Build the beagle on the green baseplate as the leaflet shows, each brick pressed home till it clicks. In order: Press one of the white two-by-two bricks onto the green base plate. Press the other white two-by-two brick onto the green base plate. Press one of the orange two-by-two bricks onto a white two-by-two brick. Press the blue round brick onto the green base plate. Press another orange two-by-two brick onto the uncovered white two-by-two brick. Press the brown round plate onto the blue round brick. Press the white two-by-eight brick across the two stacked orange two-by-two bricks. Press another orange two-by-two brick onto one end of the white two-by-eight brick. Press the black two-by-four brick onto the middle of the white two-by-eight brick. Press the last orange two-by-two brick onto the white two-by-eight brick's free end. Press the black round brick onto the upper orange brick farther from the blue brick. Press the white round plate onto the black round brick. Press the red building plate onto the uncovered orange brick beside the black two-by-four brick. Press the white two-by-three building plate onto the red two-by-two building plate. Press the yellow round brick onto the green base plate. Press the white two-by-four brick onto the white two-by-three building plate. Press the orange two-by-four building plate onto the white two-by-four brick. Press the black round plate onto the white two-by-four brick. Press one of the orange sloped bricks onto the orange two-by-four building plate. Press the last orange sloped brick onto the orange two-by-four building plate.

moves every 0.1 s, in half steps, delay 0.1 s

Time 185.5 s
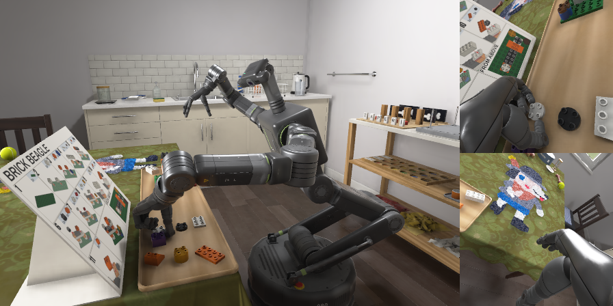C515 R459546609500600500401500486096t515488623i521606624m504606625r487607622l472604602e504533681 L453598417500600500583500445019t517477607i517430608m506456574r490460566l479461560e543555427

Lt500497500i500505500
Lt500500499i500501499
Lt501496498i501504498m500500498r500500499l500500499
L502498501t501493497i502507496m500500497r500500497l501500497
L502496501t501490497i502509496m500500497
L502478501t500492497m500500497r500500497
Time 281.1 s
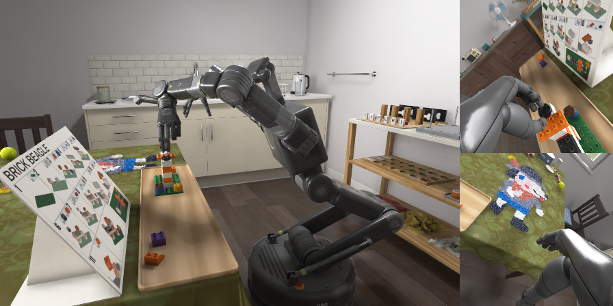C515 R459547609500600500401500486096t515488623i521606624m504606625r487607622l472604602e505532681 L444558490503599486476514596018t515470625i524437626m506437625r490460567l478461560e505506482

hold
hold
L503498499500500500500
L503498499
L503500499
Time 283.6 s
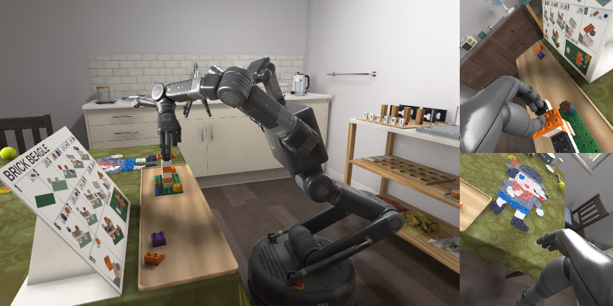C515 R459547609500600500401500486096t515488623i521606624m504606625r487607622l472604602e504532681 L444563490501600494473506596014t515466624i523437625m507437626r490460567l478461560e505508479

L504492498509500501500
L504488498508500503500t500510501
L504482500i500497500m500498500
L504480500t500502499i500500499
L503486499t501493498m500501498
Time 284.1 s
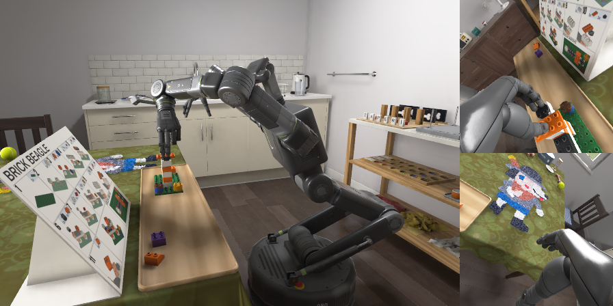C515 R459547609500600500401500486096t515488623i521606624m504606625r487607622l472604602e505532681 L444561490500600500474500596028t514479626i524436626m507436627r490460567l478461560e506507477

Lt501491499i500501500m500501499
Lt500493499
hold
hold
Lt500499500
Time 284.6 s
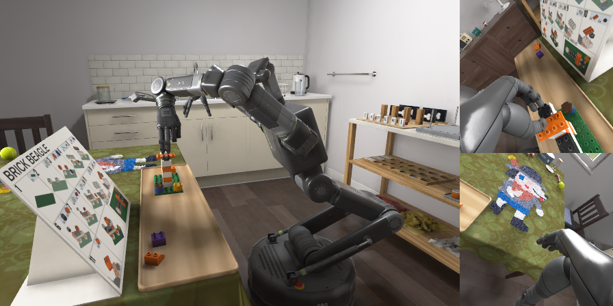C515 R459547609500600500401500486096t515488623i521606624m504606625r487607622l472604602e505532681 L444559490500600500474500596019t515470625i524436626m506437625r490460567l478461560e507507477

L502502497
hold
hold
hold
L505480489500506500500t500502500i500498500m500498500
L505464477500512500500t500508500i500493500m500492500e518486490
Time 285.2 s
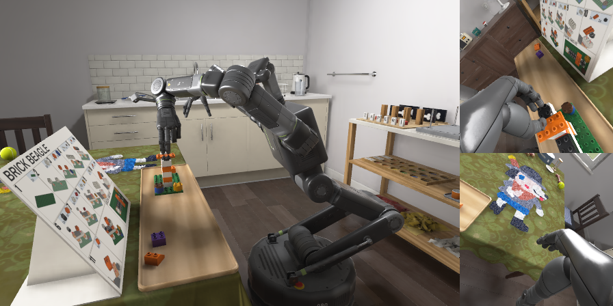C515 R459547609500600500401500486096t515488623i521606624m504606625r487607622l472604602e505532681 L444559489500600500474500597018t515470625i524436626m506437625r490460567l478461560e507507477

L508464458500524500500t500513500i500487500m500487500e529484474
L511476443500534500500e539490454
L510486433500538500500e544498440
L510492433500538500500
L512494434500538500500e540522431
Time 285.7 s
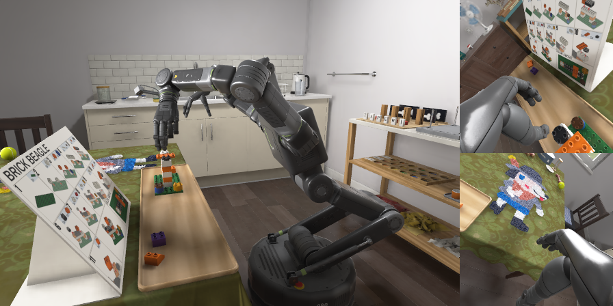C515 R459547609500600500401500486096t515488623i521606624m504606625r487607622l472604602e505532681 L446552476500600500500500600044t515482625i524423626m506424626r490460567l478461560e516504468

L512498434500538500500t500501500e538534427
L509500434500538500500e537542428
L510498433500540500500e539544432
L512502434500540500500e540552435
L511500435500538500500e540552442
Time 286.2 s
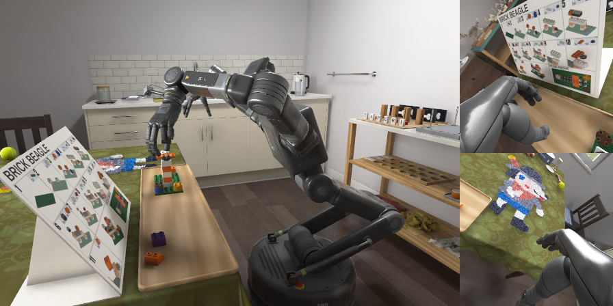C515 R459547609500600500401500486096t515488623i521606624m504606625r487607622l472604602e505532681 L448552459500600500536500593045t515483625i524423626m506423626r490460567l478461560e527512449

L511502435500538500500e539554447
L512502434500538500500e540552452
L512504434500538500500e540548459
L511504435500538500500e534550465
L509506434500540500500
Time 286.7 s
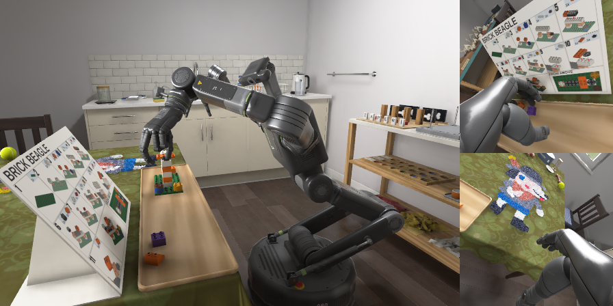C515 R459547609500600500401500486096t515488623i521606624m504606625r487607622l472604602e505532681 L451553441500600500566500576045t515483625i524423626m506423626r490460567l478461560e538525435

L509506434499540502500
L511508435499540502500
L511508435500538500500
L511510435500538500500
L511512435500540500500
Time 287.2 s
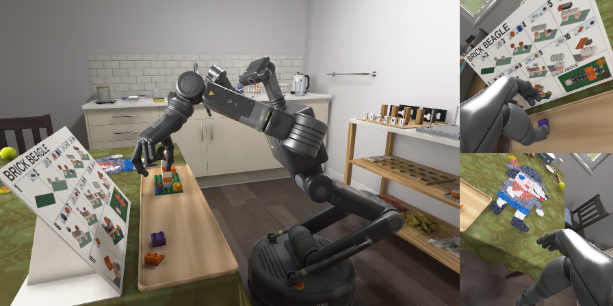C515 R459547609500600500401500486096t515488623i521606624m504606625r487607622l472604602e505532681 L453555424500600500588500548045t515483625i524423626m506423626r490460567l478461560e547536429

L511516435499540502500
L510516437499538502500
L512522437500538500500
L511524435500540500500
L511532435499540502500e481502504
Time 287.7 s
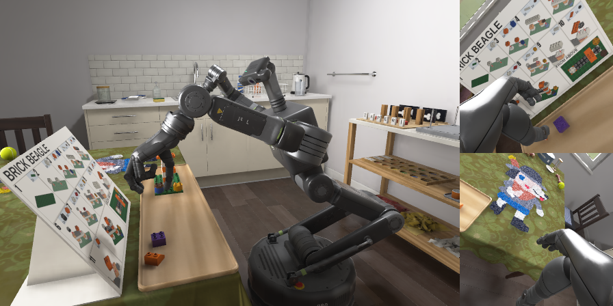C515 R459547609500600500401500486096t515488623i521606624m504606625r487607622l472604602e505532681 L455561406500600501599500514045t515483625i524423626m506423626r490460567l478461560e549541427

L509538439499538502500
L509552439497538501500
L509566442497536501500
L509572456498528499500
L506570473500518500500
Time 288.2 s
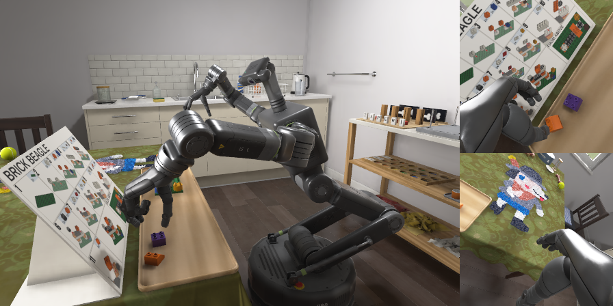C515 R459547609500600500401500486096t515488623i521606624m504606625r487607622l472604602e505532681 L457576389500600500598500480045t515483625i524423626m506423626r490460567l478461560e540543429

L504554491
L504536498497502501500
L504516500
hold
L501496503
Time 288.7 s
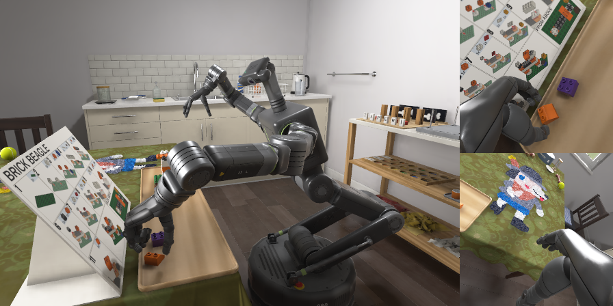C515 R459547609500600500401500486096t515488623i521606624m504606625r487607622l472604602e505532681 L458587387500600500597500475045t515483625i524423626m506423626r490460567l478461560e536548429

hold
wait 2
L502494504
L501494506
L501494506
hold
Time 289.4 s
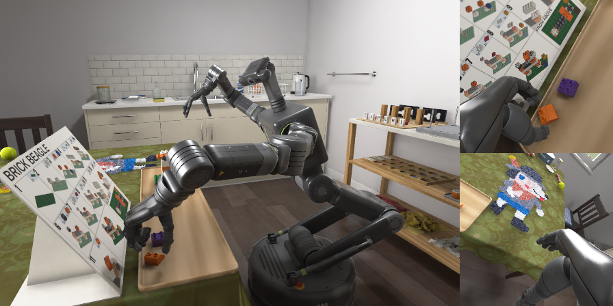C515 R459547609500600500401500486096t515488623i521606624m504606625r487607622l472604602e505532681 L458587387500600500597500475045t515483625i524423626m506423626r490460567l478461560e537548429

hold
L502498504
L502510504
L503522502
L502524501
L502518501
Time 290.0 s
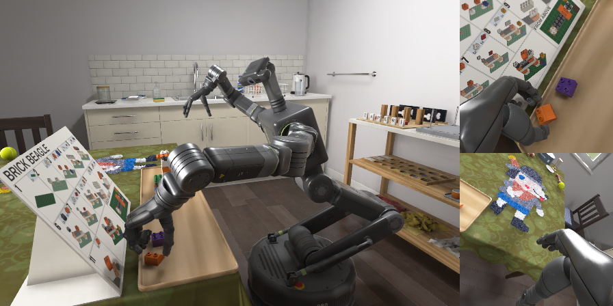C515 R459547609500600500401500486096t515488623i521606624m504606625r487607622l472604602e505532681 L458589387500600500597500475045t515483625i524423626m506423626r490460567l478461560e538549429

hold
L502500504
hold
hold
Lt500496500i500504500m500503500
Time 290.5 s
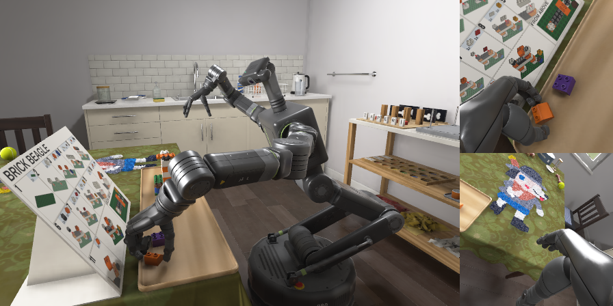C515 R459547609500600500401500486096t515488623i521606624m504606625r487607622l472604602e505532681 L458592387500600500597500475045t515483625i524423626m506424625r490460567l478461560e538550429

Lt500494500i500506500m500505500
Li500506500
Lt500495500i500506500m500505500
Lt500495500i500506500m500505500
L502496501t500495500i500506500m500505500
Lt500500499i500501500m500505500
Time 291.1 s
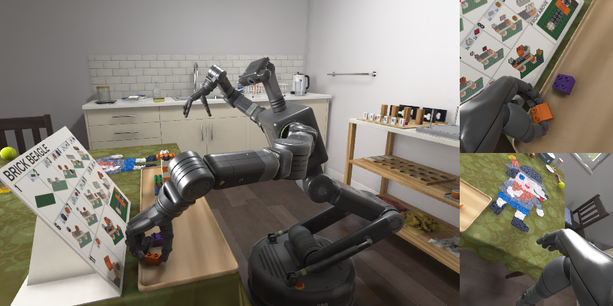C515 R459547609500600500401500486096t515488623i521606624m504606625r487607622l472604602e505532681 L458592387500600500597500475031t515476625i524432626m506430625r490460567l478461560e538551429

Lt501495499i499503499m500501500r500500499
Lt501487497i499506498m500503498r500500497l501499498
Lt502479495i498510497m500506497
L501492503t502478494i499511497m500508497r500500497l501499497
L502472504m499509497r500500497
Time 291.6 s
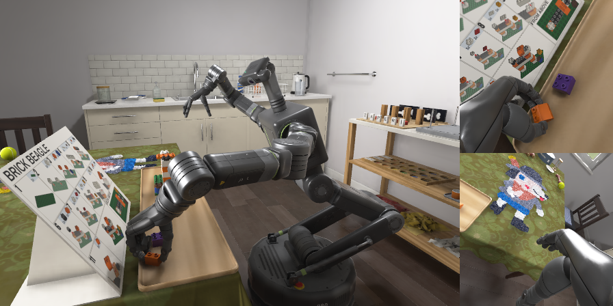C515 R459547609500600500401500486096t515488623i521606624m504606625r487607622l472604602e505532681 L458592387500600500597500475027t515475624i524433626m506432625r490460564l479461558e538550429

L503446507500502500500i499512497r500500497l501500498
L501420517500506500500r500500497l500500498e484464511
L497406534500510500500r500500497l500500498e490456512
L496404554500514500500
L495416571500518500500r500499497l500499498
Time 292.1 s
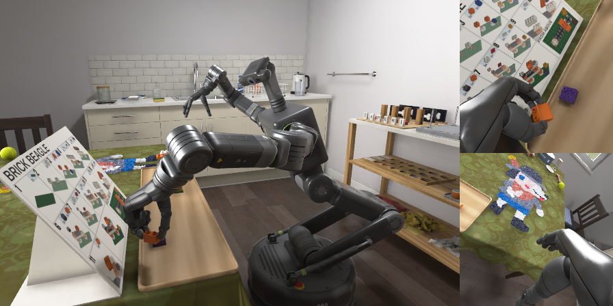C515 R459547609500600500401500486096t515488623i521606624m504606625r487607622l472604602e505532681 L457577391500600500596500471026t515474624i524433626m506432625r490460560l479460555e536544430

L493428584500522500500
L492440593500524500500
L491452599500528500500r500499498l500499498
L489460605501528498500e494484506
L491468606501528498500e494484506
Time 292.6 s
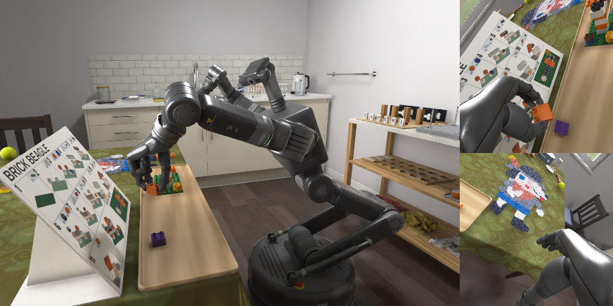C515 R459547609500600500401500486096t515488623i521606624m504606625r487607622l472604602e505532681 L455560412500600499588500452026t515474624i524433626m506432625r490459557l478459552e539539430

L490470608502530501500r499498499e493486507
L490476608502530501500e483492508
L489482609500530500500e476492511
L489486609500530500500
L489486609502530501500
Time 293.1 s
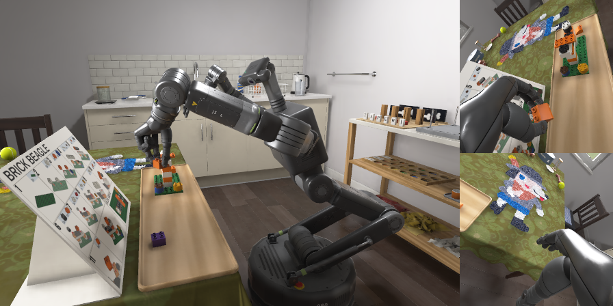C515 R459547609500600500401500486096t515488623i521606624m504606625r487607622l472604602e505532681 L452554440500600499572499430026t515474624i524434626m506432625r490457556l478458551e536536432

L490490611503530499500
L492492609501528498500e463488521
L489496609500530500500e459482526
L489496609502530501500
L490504608500530500500
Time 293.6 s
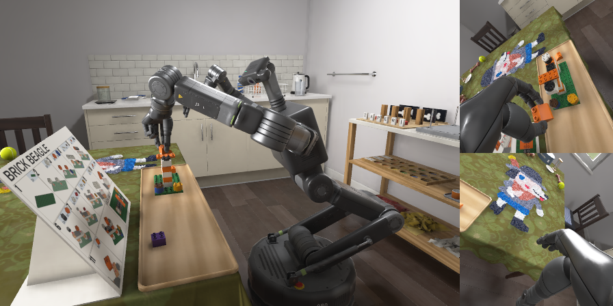C515 R459546609500600500401500486096t515488623i521606624m504606625r487607622l472604602e505532681 L448551469500600500550500414026t515474624i524434626m506432625r490457556l478458551e528532437

L489506605500528500500
L492516590502524501500e460498529
L495526571502520501500
L498528539
L500526514500504500500
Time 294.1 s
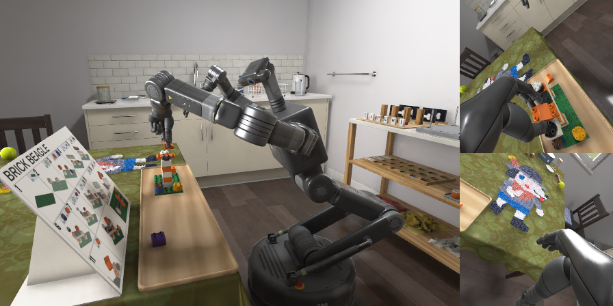C515 R459547609500600500401500486096t515488623i521606624m504606625r487607622l472604602e505532681 L445555494500600500528500404026t515474624i524434626m506432625r490457556l478458551e517532444

L503516502
hold
hold
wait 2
L501498498
L502500497
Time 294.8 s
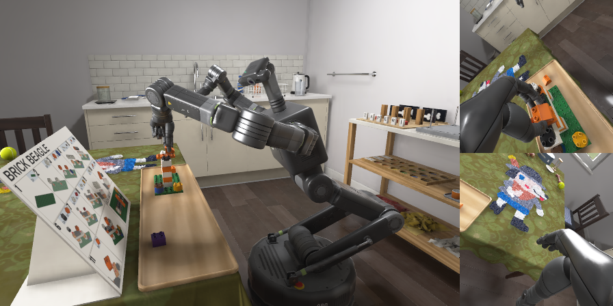C515 R459547609500600500401500486096t515488623i521606624m504606625r487607622l472604602e505532681 L445559496500600500527500404026t515474624i524434626m506432625r490457556l478458551e516534444

L501500498
hold
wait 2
L504500498501496498500
L505502496503490499500
hold
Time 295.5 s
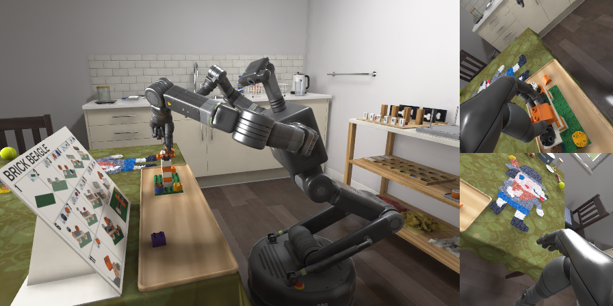C515 R459547609500600500401500486096t515488623i521606624m504606625r487607622l472604602e505532681 L445560496500600500528500404026t515474624i524434626m506432625r490457556l478458551e517534444

L503500499
L503502499
L503504499
hold
L503500502
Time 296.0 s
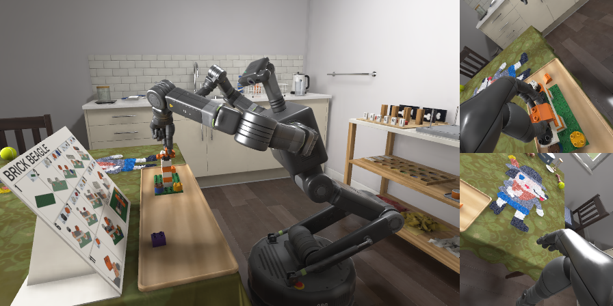C515 R459547609500600500401500486096t515488623i521606624m504606625r487607622l472604602e505532681 L446561495500600501531501405026t515474624i524434626m506432625r490457556l478458551e518535442

L502502504
L501502503
L499502502
L498502499
L501504498
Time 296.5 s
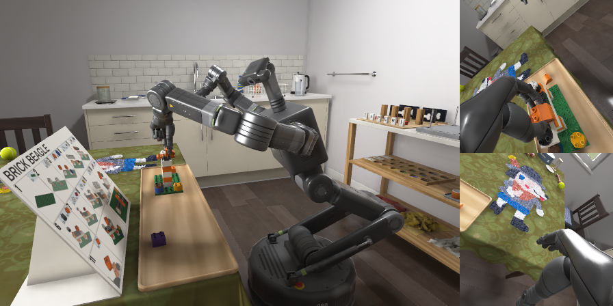C515 R459547609500600500401500486096t515488623i521606624m504606625r487607622l472604602e505532681 L446561496500600501531501405026t515474624i524434626m506432625r490457556l478458551e518535442

L504508498
hold
hold
L501514498t503475492i497514495m500510496
L503520499t505464485i497520493m500516494r500500501
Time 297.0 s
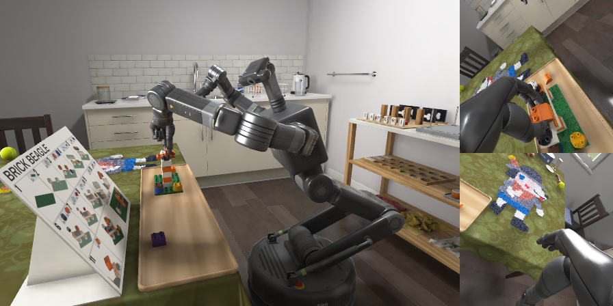C515 R459547609500600500401500486096t515488623i521606624m504606625r487607622l472604602e505532681 L446561496500600501531501405026t514474624i524434626m506432625r490457556l478458551e518535442

L503522499t505462483i497521492m500517493
L501526498t505462483
L501526498499500497500i497520493r500500499
hold
hold
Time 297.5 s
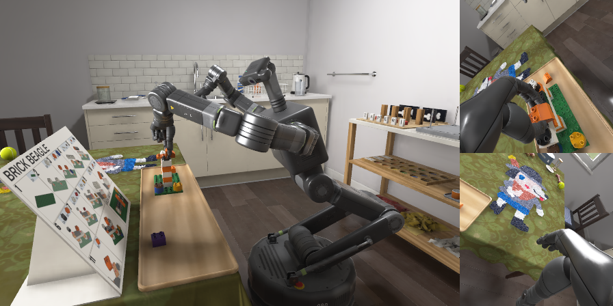C515 R460547609500600500401500486096t515488623i521606624m504606625r487607622l472604602e505532681 L446562496499600501531501405025t514474624i524434625m507433624r490457556l478458551e518536442

hold
L501512498t504470489i497515495m499513495e500500500
L501500498t501490498i499505499m499505499e501492503
L503498499t500501500i500499500m500499500
L504494498t500501500m500499500
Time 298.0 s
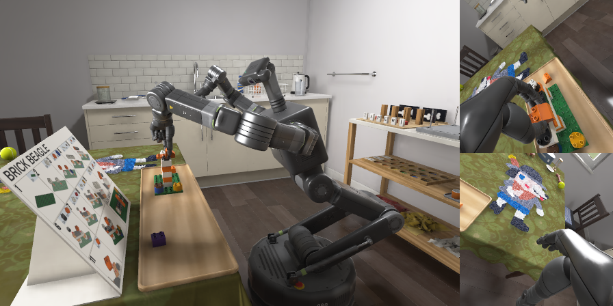C515 R459547609500600500401500486096t515488623i521606624m504606625r487607622l472604602e505532681 L445562496501600501531501405027t515475624i524433625m507433625r490457556l478458551e518535443

L504476498t500501500i500498500m500498500
L501454506t500501500i500498500m500498500
L496446536t500505500i500494500m500494500r500501502l500501501
L490456567500498500500t500508500i500492500m500492500
L484478592497496501500t500506500m499495500r500502506l501502505e463474545
